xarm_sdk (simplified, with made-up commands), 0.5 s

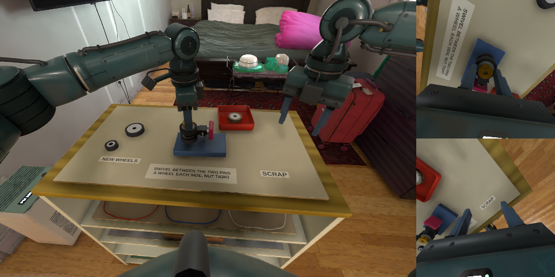R 429 -246 158, 0 0 -100, -64 -77 0, 67. L 523 25 109, 1 1 -100, 99 10 1, 38. Base. Head -4 42. Camera 113 -6 411, 74 -5 -67, -7 -100 0
right.set_servo_cartesian([429.3, -246.0, 158.4, 179.9, -0.1, -40.1])
right.set_gripper_position(516)
left.set_servo_cartesian([523.4, 24.7, 108.6, 179.5, -0.6, 95.8])
left.set_gripper_position(295)
base.move(0.0, 0.0, 0.0)
head.move(-4.0, 42.1)

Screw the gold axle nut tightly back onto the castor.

right.set_servo_cartesian([429.3, -246.1, 158.2, 180.0, 0.0, -40.1])
left.set_servo_cartesian([523.4, 23.7, 108.2, 179.5, -0.6, 101.8])
left.set_gripper_position(194)
